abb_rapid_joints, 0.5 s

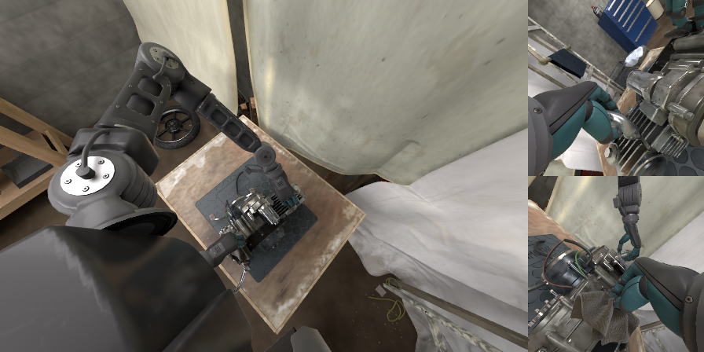R joints -34 1 -75 100 -90 -75 71, 121 122 173, 37 -11 -92, 92 14 36, 0, tips 10 40 123, 22 50 126, 2 55 128, -12 47 122. L joints 79 64 -122 117 119 -19 -90, 368 151 194, 24 -19 -95, 18 97 -15, 21, tips 10 -31 123, 20 -65 125, 3 -69 125, -14 -84 121. Torso joints 310. Base. Camera 192 47 889, 21 31 -93, 83 -56 0
T_ROB_R: MoveAbsJ [-34.0,1.2,-75.2,99.8,-90.0,-75.2,71.1], vmax, fine, tool0;
T_ROB_R: g_MoveTo 0.0;
T_ROB_R: Set_thumb [9.9,39.9,123.4];
T_ROB_R: Set_index [21.8,50.4,125.7];
T_ROB_R: Set_middle [2.4,54.8,127.6];
T_ROB_R: Set_ring [-12.4,47.4,121.9];
T_ROB_L: MoveAbsJ [78.6,63.9,-121.7,116.9,119.1,-18.6,-90.0], vmax, fine, tool0;
T_ROB_L: g_MoveTo 21.1;
T_ROB_L: Set_thumb [9.9,-30.8,122.6];
T_ROB_L: Set_index [20.4,-65.1,125.2];
T_ROB_L: Set_middle [3.2,-68.8,124.8];
T_ROB_L: Set_ring [-13.5,-83.9,121.0];
Set_torso [310.5];
Set_base [0.0,0.0,0.0];

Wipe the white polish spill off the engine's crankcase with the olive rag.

T_ROB_R: MoveAbsJ [-34.1,-1.0,-76.0,97.3,-90.5,-75.9,71.2], vmax, fine, tool0;
T_ROB_R: Set_thumb [20.7,79.2,100.1];
T_ROB_R: Set_index [17.7,22.7,110.9];
T_ROB_R: Set_middle [5.2,34.6,117.5];
T_ROB_R: Set_ring [-12.4,47.3,121.9];
T_ROB_L: MoveAbsJ [77.2,64.9,-120.3,116.9,121.2,-18.4,-91.6], vmax, fine, tool0;
T_ROB_L: g_MoveTo 6.1;
T_ROB_L: Set_thumb [29.8,-67.7,104.4];
T_ROB_L: Set_index [19.8,-40.3,115.1];
T_ROB_L: Set_middle [4.4,-55.6,119.9];
T_ROB_L: Set_ring [-14.2,-77.2,120.4];
